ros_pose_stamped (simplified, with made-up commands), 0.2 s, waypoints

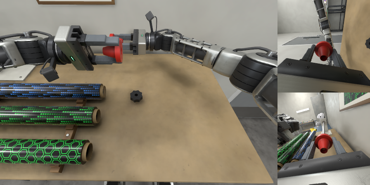R 566 94 150, 1 100 0, 100 -1 0, 55. L 393 58 215, 0 -100 -1, 27 1 -96, 55. Base. Head 0 51. Camera 116 0 388, 63 0 -78, 0 -100 0
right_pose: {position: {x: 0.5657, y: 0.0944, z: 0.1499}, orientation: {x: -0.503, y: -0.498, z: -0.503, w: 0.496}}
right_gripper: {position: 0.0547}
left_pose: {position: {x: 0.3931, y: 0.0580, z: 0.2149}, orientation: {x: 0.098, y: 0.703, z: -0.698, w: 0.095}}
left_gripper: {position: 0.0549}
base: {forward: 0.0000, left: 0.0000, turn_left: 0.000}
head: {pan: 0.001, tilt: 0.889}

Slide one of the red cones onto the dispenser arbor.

right_pose: {position: {x: 0.5656, y: 0.1284, z: 0.1501}, orientation: {x: -0.502, y: -0.499, z: -0.499, w: 0.500}}
right_gripper: {position: 0.0449}
left_pose: {position: {x: 0.3927, y: 0.0581, z: 0.2152}, orientation: {x: 0.098, y: 0.703, z: -0.698, w: 0.095}}
left_gripper: {position: 0.0450}
head: {pan: 0.002, tilt: 0.887}
